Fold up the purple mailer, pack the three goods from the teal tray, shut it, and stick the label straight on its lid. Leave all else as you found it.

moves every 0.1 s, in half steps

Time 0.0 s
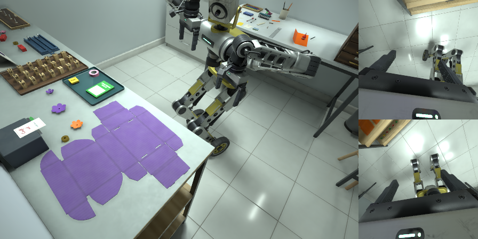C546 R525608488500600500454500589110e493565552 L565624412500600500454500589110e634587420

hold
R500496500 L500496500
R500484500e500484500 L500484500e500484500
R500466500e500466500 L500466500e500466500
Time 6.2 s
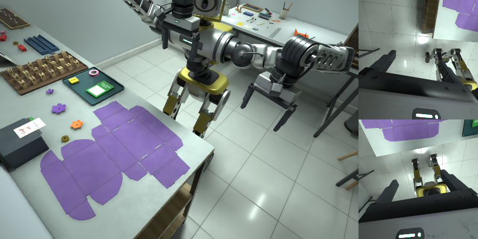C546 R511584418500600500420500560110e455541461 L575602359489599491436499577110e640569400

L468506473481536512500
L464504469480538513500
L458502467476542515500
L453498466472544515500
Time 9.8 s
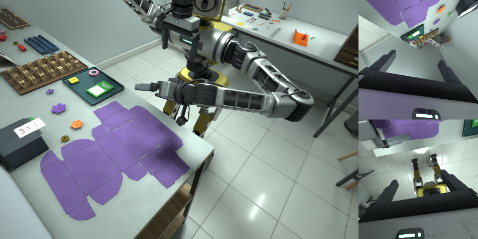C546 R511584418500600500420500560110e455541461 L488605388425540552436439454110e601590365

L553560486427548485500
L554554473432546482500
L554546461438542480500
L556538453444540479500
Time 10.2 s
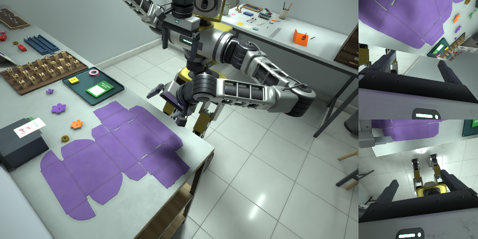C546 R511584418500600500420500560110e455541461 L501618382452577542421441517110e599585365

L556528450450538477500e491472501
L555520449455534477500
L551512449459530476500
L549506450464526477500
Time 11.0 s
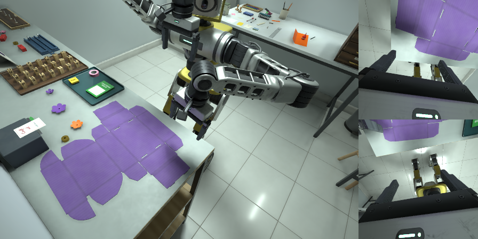C546 R511584418500600500420500560110e455541461 L521621363492599508426489567110e596577365

L526492474486510485500
L520494480488508489500
L515496486492506491500
L509496492
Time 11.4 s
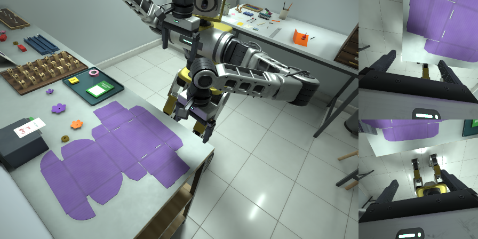C546 R511584418500600500420500560110e455541461 L525619359500600501430499571110e596576366

hold
L502500499498500501500
hold
hold
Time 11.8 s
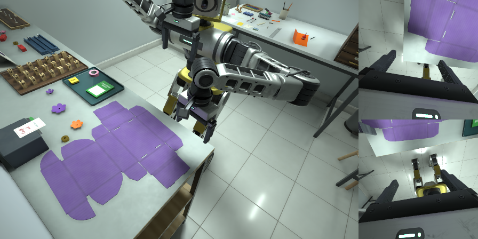C546 R511584418500600500420500560110e455541461 L525619358500600500430500571110e596576366

R462534500500504500460 L496508500499500498460
R426570499501506502460 L492516503499500498460
R408586501503506501460 L488522503499500498460
R411584502501506502460e435544529 L489522502499500498460
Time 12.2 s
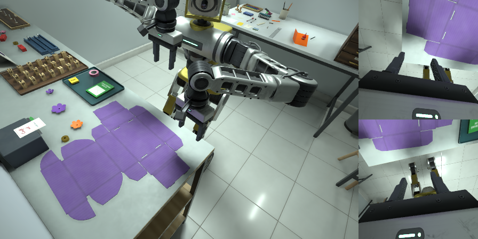C546 R496598417500600501423499563047e445548464 L523623359501600499430501571052e595576365

R413584501501508502460e442542532 L491520501499500498460
R411584502501508502468 L491520501499500498463
R411584502501508502500 L491520501
R411584502501508502500 L490522504499500498500
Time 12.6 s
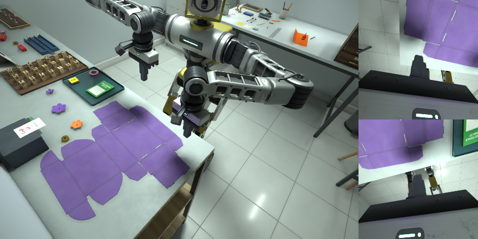C546 R478616418499600502427498568000e432558470 L522627359502600498430502571000e593578365

R417586500501506502500 L492528503e489502498
R425592500501506502500 L492540503499500498500e493508497
R445604499501504502500 L496564500e495520496
R465606501501504502500 L497582499
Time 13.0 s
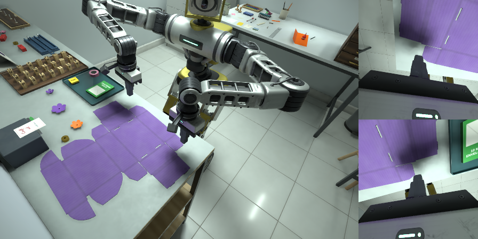C546 R464634417498600503429497570000e425569475 L520635360503600498430504571000e591580364

R486568500 L497556499
R496522500 L498520501
R500500500
hold
hold
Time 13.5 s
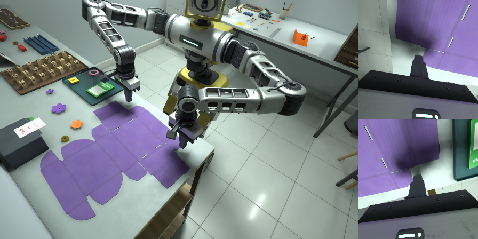C546 R462643418498600503430496571000e424574475 L520643359503600498430504571000e590583363

R503524501e501504494 L501526502
R504548500498498501500 L503548505
R503548498 L502550506500498500500
R504532495 L498532504
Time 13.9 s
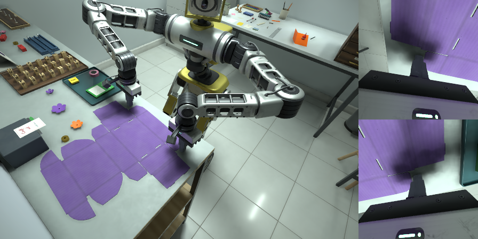C546 R463650417497600502429496570000e424576473 L520650360503600498429504571000e590586363

R506516494 L494514506
R509514492 L491512508
R510512489 L489512509
R511512488 L489510512
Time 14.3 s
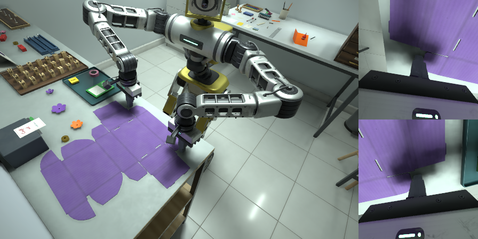C546 R463650417496600503429495571000e425576472 L520651361504600496429505570000e589586363

R515508493498498497500 L496508519504498502500
R514504500498494497500 L506504529502496503500
R516498511498490497500 L521498541503492501500
R519490519499488498500 L530488552502488499500
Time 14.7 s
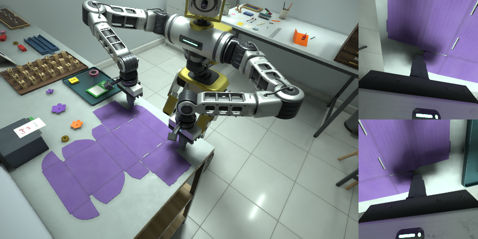C546 R465650418497600503426495568000e425576472 L521651365503600497427505568000e591586363

R520478516501488502500 L528478556499488498500
R522470512502488503500 L523470554498488497500
R525468506502490503500 L512470549498490497500e494478502
R520472502501492502500 L506472539499494498500
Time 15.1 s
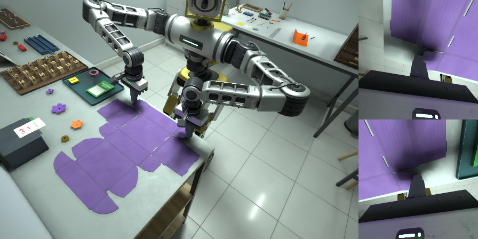C546 R468645421493600505422491562000e426573471 L527645375507600494421509561000e594583364

R506488506498494497500 L507488519504498502500
R491508513495498492500 L515508498507498507500
R484528515494500490500 L519532488508498509500
R486542511493500488500 L516544488508500509500
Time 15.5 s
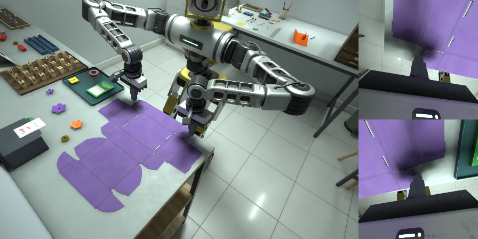C546 R467646423497600502420496560000e423574476 L530646376503600497420504560000e599584365

R493538504 L507536493
R500522500 L498520501502500503500
R507508493496500498500e502496496 L491506508503500505500
R512506490495500492500e498504504 L486504511508500509500
